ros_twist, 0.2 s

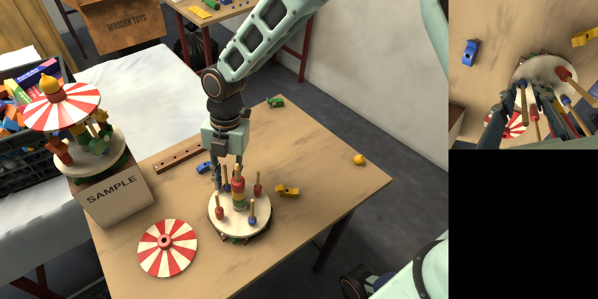R 465 148 76, -11 13 -99, -76 -65 0, 33. Base. Camera 105 330 656, 59 -31 -75, -53 -85 -7

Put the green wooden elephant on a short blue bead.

twist: {linear: {x: 0.002, y: -0.004, z: 0.060}, angular: {x: 0.00, y: 0.00, z: 0.00}}
gripper: {position: 0.033}
cmd_vel: {linear: {x: 0.000, y: 0.000}, angular: {z: 0.00}}
